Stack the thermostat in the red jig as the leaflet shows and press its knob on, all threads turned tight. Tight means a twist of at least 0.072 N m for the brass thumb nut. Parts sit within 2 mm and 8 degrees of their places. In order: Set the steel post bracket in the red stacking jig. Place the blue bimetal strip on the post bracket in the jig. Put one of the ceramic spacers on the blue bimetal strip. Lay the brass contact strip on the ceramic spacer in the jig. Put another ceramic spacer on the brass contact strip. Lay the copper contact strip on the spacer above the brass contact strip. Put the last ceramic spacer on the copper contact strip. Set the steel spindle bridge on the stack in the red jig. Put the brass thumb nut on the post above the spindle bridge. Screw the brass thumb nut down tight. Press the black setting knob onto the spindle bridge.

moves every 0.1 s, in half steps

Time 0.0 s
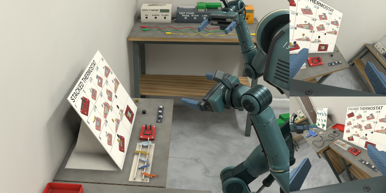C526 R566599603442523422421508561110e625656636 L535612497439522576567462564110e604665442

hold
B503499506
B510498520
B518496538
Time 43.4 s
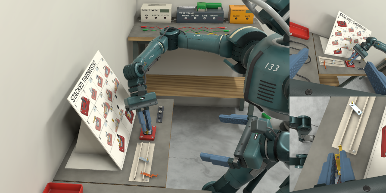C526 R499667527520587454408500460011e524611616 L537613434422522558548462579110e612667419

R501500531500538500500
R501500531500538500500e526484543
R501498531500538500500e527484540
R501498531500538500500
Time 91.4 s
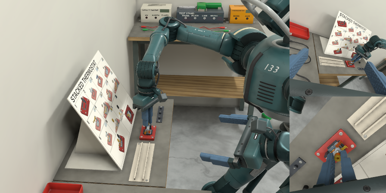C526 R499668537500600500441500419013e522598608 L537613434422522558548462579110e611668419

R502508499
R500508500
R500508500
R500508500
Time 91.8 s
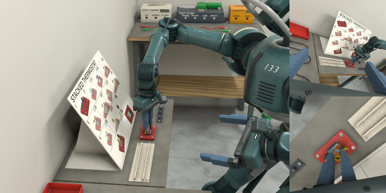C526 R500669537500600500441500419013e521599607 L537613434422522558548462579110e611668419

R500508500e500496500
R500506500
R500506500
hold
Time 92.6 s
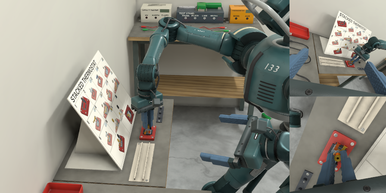C526 R500670537500600500413500450013e521598607 L537613434422522558548462579110e611667419

R500506500500614500500
R500506500500614500500
R501506502500614500500
R501506502500614500500e502488499
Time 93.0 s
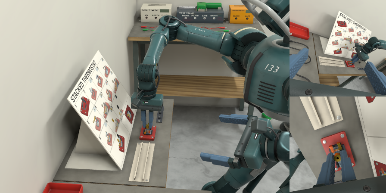C526 R499670537500600500405500531013e521597607 L537613434422522558548462579110e611668419

R501506502499614498500
R500506500499614498500
R500506500500614500500
R502506499500614500500e502484492
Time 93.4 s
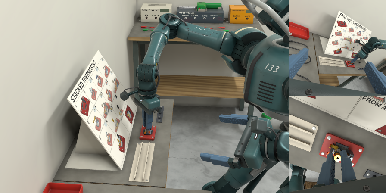C526 R499670537500600500459500591013e522595606 L537613434422522558548462579110e611667419

R502506499499612498500
R502506499499612498500
R500506500501614497500
R500506500501614497500
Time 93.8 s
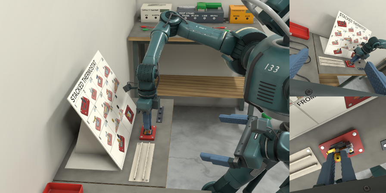C526 R499670537500600500539500592013e522592605 L537613434422522558548462579110e611668419

R500506500500614500500e502486492
R500506500500614500500
R500506500500614500500
R500506500499614498500
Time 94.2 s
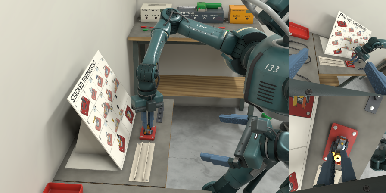C526 R499670537500600500595500533013e523589603 L537613434422522558548462579110e611667419

R500506500499606498500e503484491
R500506500500568500500
R500504500500526500500
hold
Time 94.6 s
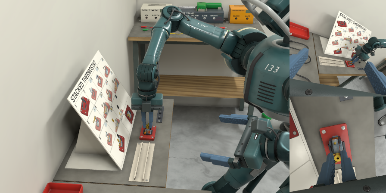C526 R500670537500600500600500493013e523586602 L537613434422522558548462579110e611668419

hold
R500504500500500500510
R500506500500500500506
R500504500
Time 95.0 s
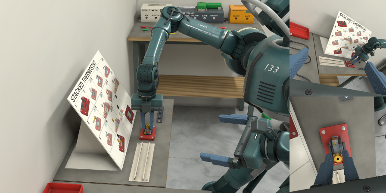C526 R499671537500600500600500493019e523587602 L537613434422522558548462579110e611668419

hold
R500498500500494500500
R500500500500456500500
R500500500500414500500
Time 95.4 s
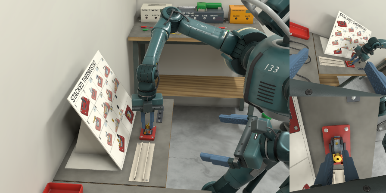C526 R500671537500600500599500515019e523587603 L537613434422522558548462579110e611668419

R500500500500394500500
R500500500501392502500
R500500500500392500500
R500500500500392500500e498510504
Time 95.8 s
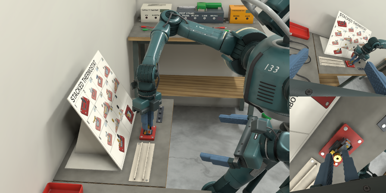C526 R500671537501600500558500581019e522591604 L537613434422522558548462579110e611668419

R500502500500392500500
R500500500500392500500
R500500500500392500500
R500500500498390501500e500508507
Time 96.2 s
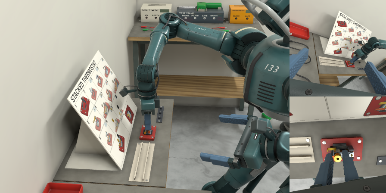C526 R499671537501600500482500598019e522594605 L537613434422522558548462579110e611667419

R501500502500390500500
R500500500501392502500
R500500500500392500500
R500500500500392500500
